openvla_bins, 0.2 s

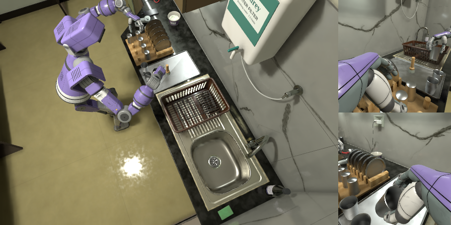R -91 -291 1462, -27 -11 96, 67 -74 11, 47, tips 15 15 125, 24 76 125, 7 76 125, -10 42 56. L -258 -637 1585, 6 87 49, -96 -9 28, 65, tips 15 -7 125, 24 -87 126, 6 -87 126, -10 -40 66. Base. Camera 2293, -2 -35 -94

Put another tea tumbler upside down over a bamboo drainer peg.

128 115 126 151 113 143 85 128 128 128 128 128 128 128 128 128 128 128 128 145 135 119 102 122 117 173 128 128 128 128 128 128 128 128 128 128 128 128 128 128 128
